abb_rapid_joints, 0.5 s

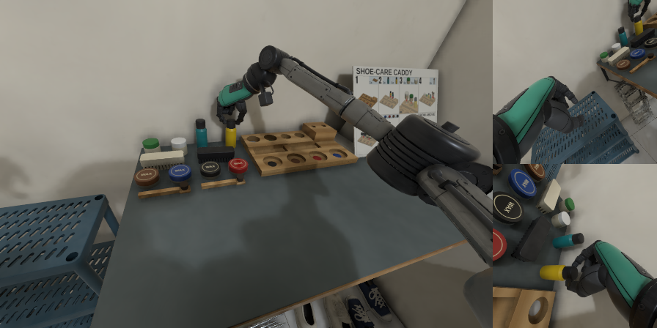R joints 106 31 -74 57 95 -64 -56, 739 -155 96, 40 -13 -91, 30 95 0, 14, tips 15 26 125, 15 67 126, 6 44 74, -10 40 66, -22 39 60. L joints 90 112 -49 132 104 -55 19, 432 328 160, 23 -15 -96, -95 16 -25, 14, tips 15 -26 124, 15 -68 125, 6 -43 74, -10 -40 66, -21 -39 60. Torso joints 158. Base. Head -17 22. Camera 196 -27 324, 77 -27 -58, -29 -96 7
T_ROB_R: MoveAbsJ [106.0,30.6,-73.8,57.3,95.1,-63.8,-56.3], vmax, fine, tool0;
T_ROB_R: g_MoveTo 14.4;
T_ROB_R: Set_thumb [14.8,26.1,124.5];
T_ROB_R: Set_index [15.3,67.5,125.7];
T_ROB_R: Set_middle [6.1,43.6,73.9];
T_ROB_R: Set_ring [-9.9,40.0,65.9];
T_ROB_R: Set_little [-21.5,39.0,59.5];
T_ROB_L: MoveAbsJ [89.6,111.6,-49.2,132.3,103.6,-55.0,19.2], vmax, fine, tool0;
T_ROB_L: g_MoveTo 14.5;
T_ROB_L: Set_thumb [15.0,-26.1,124.3];
T_ROB_L: Set_index [15.2,-67.8,125.4];
T_ROB_L: Set_middle [6.4,-43.4,74.3];
T_ROB_L: Set_ring [-10.0,-40.2,65.9];
T_ROB_L: Set_little [-21.2,-38.9,59.6];
Set_torso [158.1];
Set_base [0.0,0.0,0.0];
Set_head [-17.1,22.1];

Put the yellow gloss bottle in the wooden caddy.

T_ROB_R: MoveAbsJ [106.4,30.4,-73.6,56.8,95.1,-64.3,-56.4], vmax, fine, tool0;
T_ROB_R: g_MoveTo 0.0;
T_ROB_R: Set_thumb [16.1,41.5,120.1];
T_ROB_R: Set_index [17.0,52.6,121.3];
T_ROB_R: Set_middle [6.2,43.7,68.6];
T_ROB_R: Set_ring [-9.8,39.9,60.5];
T_ROB_R: Set_little [-19.9,39.1,54.2];
T_ROB_L: Set_thumb [15.0,-26.3,124.2];
T_ROB_L: Set_index [15.2,-68.0,125.2];
T_ROB_L: Set_middle [6.4,-43.5,74.5];
T_ROB_L: Set_ring [-10.0,-40.1,65.9];
T_ROB_L: Set_little [-20.9,-38.9,59.6];
